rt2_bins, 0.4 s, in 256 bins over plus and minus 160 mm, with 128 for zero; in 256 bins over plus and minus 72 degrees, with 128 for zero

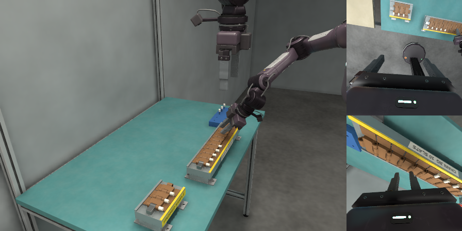R 548 -165 113, 63 -7 -77, -35 86 -37, 27. L 438 266 480, 0 0 -100, 0 -100 0, 110. Base. Camera 293 945 684, 38 -83 -41, -92 -40 -3

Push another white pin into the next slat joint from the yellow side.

0 152 43 127 86 156 171 192 128 127 128 128 128 128 0 128 128 128
